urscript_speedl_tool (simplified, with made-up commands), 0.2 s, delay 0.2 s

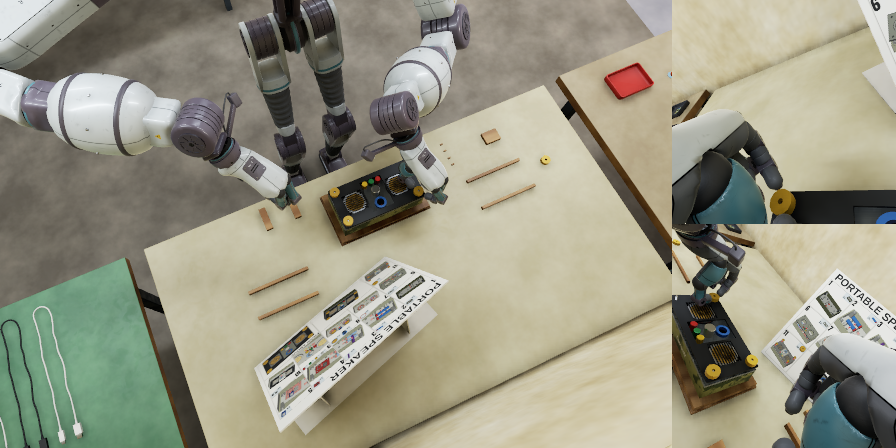R -153 992 395, 0 100 0, 85 0 -53, 15, tips 24 34 133, 26 83 135, 9 55 92. L 196 1111 449, 1 100 -2, -81 2 59, 15, tips 24 -33 133, 26 -84 135, 8 -54 93. Base. Camera 1185, -1 95 31, 100 1 0

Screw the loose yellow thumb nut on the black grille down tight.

right: speedl(in_tool([0.000, 0.000, 0.000, 0.00, 0.00, 0.00]), a=5)
right: rq_move(224)
right: set_thumb([0.000, 0.000, 0.000])
right: set_index([0.000, 0.000, 0.000])
right: set_middle([0.000, 0.000, 0.000])
left: speedl(in_tool([0.000, 0.000, 0.000, 0.00, 0.00, 0.00]), a=5)
left: rq_move(232)
left: set_thumb([0.000, -0.021, 0.000])
left: set_index([0.004, 0.027, 0.000])
left: set_middle([0.000, 0.000, 0.000])
set_base([0.000, 0.000, 0.00])
